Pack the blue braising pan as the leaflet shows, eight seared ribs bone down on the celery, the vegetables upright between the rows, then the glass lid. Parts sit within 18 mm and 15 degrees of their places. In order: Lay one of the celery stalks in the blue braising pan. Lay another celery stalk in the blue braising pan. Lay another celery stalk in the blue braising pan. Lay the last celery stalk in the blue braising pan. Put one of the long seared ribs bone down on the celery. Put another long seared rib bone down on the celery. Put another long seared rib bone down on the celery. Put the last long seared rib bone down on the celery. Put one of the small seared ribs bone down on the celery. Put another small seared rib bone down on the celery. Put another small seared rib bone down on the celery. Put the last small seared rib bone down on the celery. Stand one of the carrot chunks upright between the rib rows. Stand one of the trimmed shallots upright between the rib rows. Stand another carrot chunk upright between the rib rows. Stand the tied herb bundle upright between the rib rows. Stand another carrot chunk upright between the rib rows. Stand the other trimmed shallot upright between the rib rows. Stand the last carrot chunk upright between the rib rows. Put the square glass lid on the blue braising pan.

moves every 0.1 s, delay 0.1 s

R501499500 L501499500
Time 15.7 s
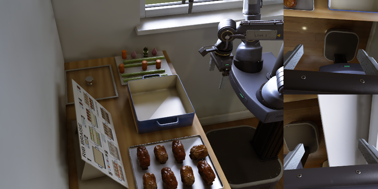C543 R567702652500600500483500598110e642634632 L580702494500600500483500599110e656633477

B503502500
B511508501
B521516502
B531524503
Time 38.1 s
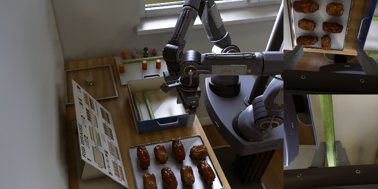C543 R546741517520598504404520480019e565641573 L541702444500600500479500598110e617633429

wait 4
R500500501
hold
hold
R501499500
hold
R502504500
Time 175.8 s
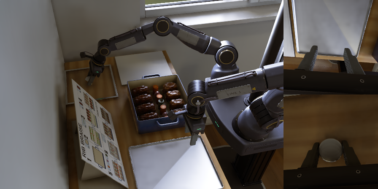C543 R428765563456589490479500598043e528687577 L547725433500600500480500598052e619635424

R505470501500500501500
R507458501
R510446501e513473506
R512442501501500501500
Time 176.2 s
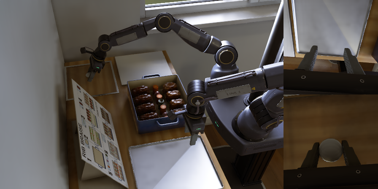C543 R430754563456589491479500598043e532678579 L547725433500600500480500598052e619635424

R518443499
R527452495
R539468490500500501500
R550483485
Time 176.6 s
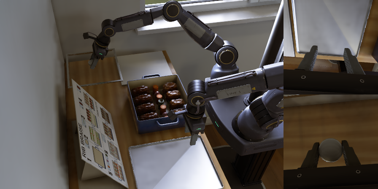C543 R439733562455589491480499598043e544662581 L547725433500600500480500598052e619635424

R555495483500500501500
R556496481
R555497482
R555497481501499500500
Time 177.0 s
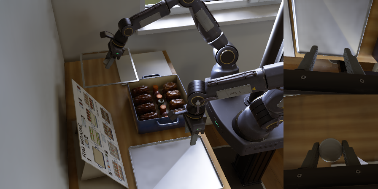C543 R462731555454588492480499598043e560647581 L547725433500600500480500598052e619635424

R555497481
R553497479
R552498475500500500500
R551499471500500501500
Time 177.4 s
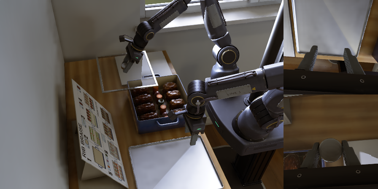C543 R484732546453588493480498598043e574638579 L547725433500600500480500598052e619635424

R548500468
R546502465
R542503463501499500500
R540503461
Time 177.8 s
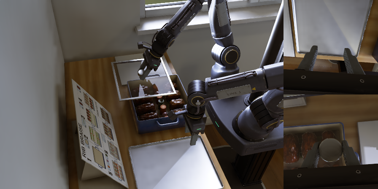C543 R504733532452588493480497598043e581635576 L547725433500600500480500598052e619635424

R535503463
R529502468
R521501476
R515500484
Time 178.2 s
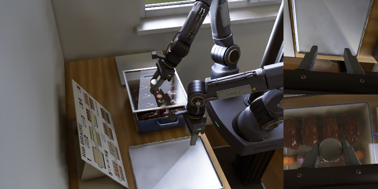C543 R518735516452588494480496598043e580634571 L547725433500600500480500598052e619635424

R508499493
R503497498500500501500
hold
hold
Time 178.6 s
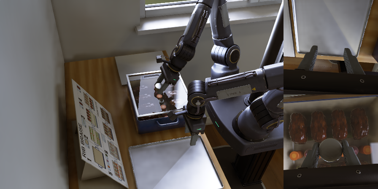C543 R520735514452587493480496598043e579634569 L547725433500600500480500598052e619635424

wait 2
R501497501
R501497502
hold
R502497501
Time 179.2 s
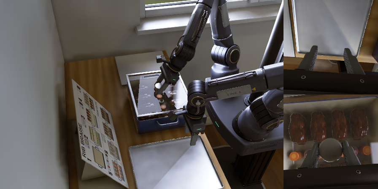C543 R519736515452587494480496598043e579634570 L547725433500600500480500598052e619635424

hold
hold
R502502500
R502507500
R502509500
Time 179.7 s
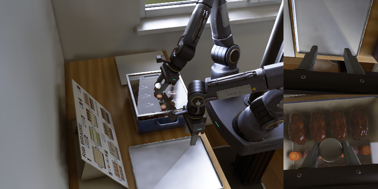C543 R520737515452587494480496598043e578634569 L547725433500600500480500598052e619635424

R502506500e491503497
R503502500
R505499499
R506498498
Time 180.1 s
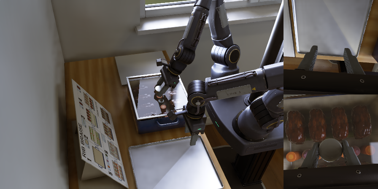C543 R520740514452587494480496598043e576634568 L547725433500600500480500598052e619635424

R506498497
R504500499499500499500
R503503500498499498500
R502504501498499497500
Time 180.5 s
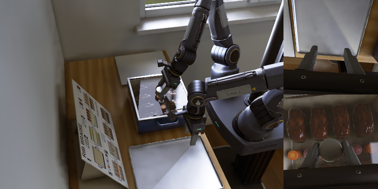C543 R521741514453588493480498598043e575635567 L547725433500600500480500598052e619635424

R502504501
R502501501500499499500
R502500501
hold
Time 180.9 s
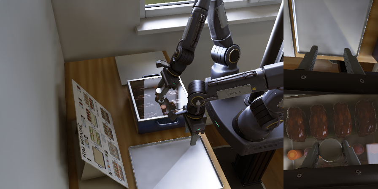C543 R521743514455589491480500598043e574635568 L547725433500600500480500598052e619635424

hold
R501497501500500500500
hold
hold
hold
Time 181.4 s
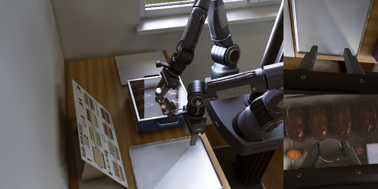C543 R521743514455589491480500598043e574635568 L547725433500600500480500598052e619635424

R501499500500500500525
hold
hold
hold
hold
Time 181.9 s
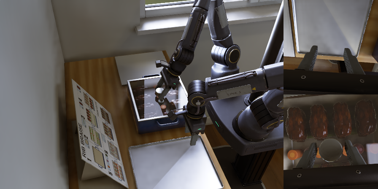C543 R521742514455589491480500598068e574635568 L547725433500600500480500598052e618635424

hold
R503498501
R507492502
R513482503500500499540
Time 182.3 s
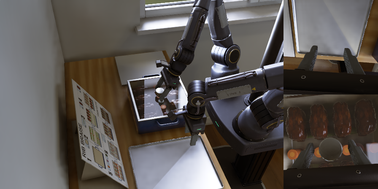C543 R522741514455589491480500598068e576635569 L547725433500600500480500598052e618635424

R521468505501500498540
R531459508502500493540
R541458511504500485540
R547460511505500478538
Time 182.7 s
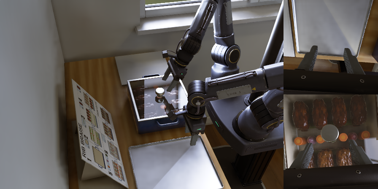C543 R534726517465593494480499598087e591633579 L547725433500600500480500598052e618635424

R548462510505499476500
R544465509504499478500
R534473507503500484500
R521484505502500491500
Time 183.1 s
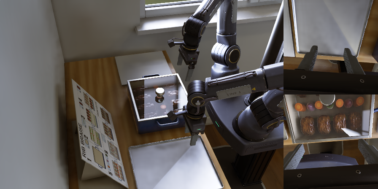C543 R552712520493600499479500598110e599633583 L547725433500600500480500598052e618635424

R510492503
hold
hold
hold
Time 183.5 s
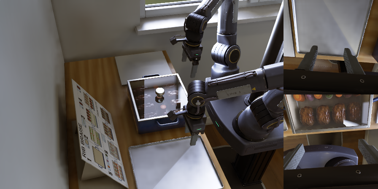C543 R554710521497600499479500598110e600633584 L547725433500600500480500598052e618635424

hold
hold
hold
hold
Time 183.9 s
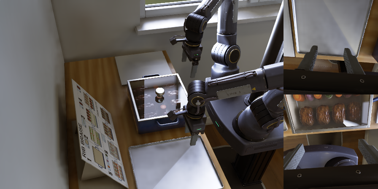C543 R554710521497600499479500598110e600633584 L547725433500600500480500598052e618635424

hold
hold
hold
hold
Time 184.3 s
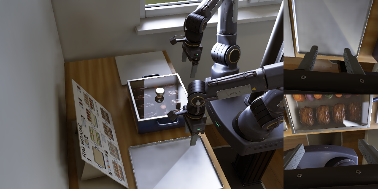C543 R554710521497600499479500598110e600633584 L547725433500600500480500598052e618635424

done
